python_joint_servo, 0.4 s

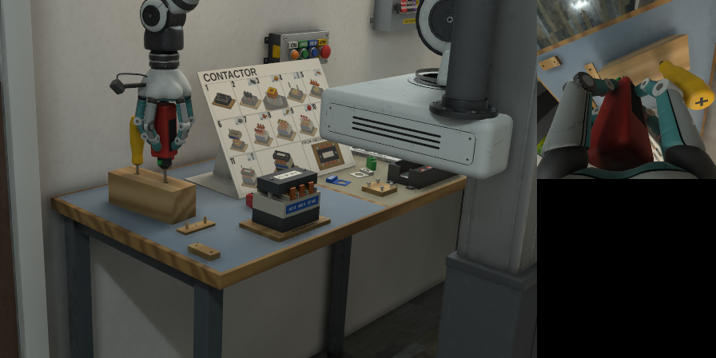R joints -14 44 93 1 45 85, 612 143 157, -4 0 -100, 31 -95 -1, 32, tips 0 -33 146, 25 -4 145, 5 18 143, -10 18 145, -25 -7 146. Torso joints 784. Base. Camera -520 1077 548, 64 -71 -30, -73 -68 4
arm.servo_j([-0.247, 0.764, 1.627, 0.015, 0.782, 1.488])
arm.gripper.move(0.032)
arm.move_thumb(0.000, -0.033, 0.146)
arm.move_index(0.025, -0.004, 0.145)
arm.move_middle(0.005, 0.018, 0.143)
arm.move_ring(-0.010, 0.018, 0.145)
arm.move_little(-0.025, -0.007, 0.146)
torso.move(0.784)
base.move(0.000, 0.000, 0.000)

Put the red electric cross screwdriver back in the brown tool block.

arm.servo_j([-0.247, 0.779, 1.625, 0.019, 0.769, 1.484])
arm.gripper.move(0.017)
arm.move_thumb(0.000, -0.001, 0.128)
arm.move_index(-0.017, -0.002, 0.116)
arm.move_middle(0.003, -0.007, 0.129)
arm.move_ring(0.000, -0.014, 0.122)
arm.move_little(0.016, 0.007, 0.113)
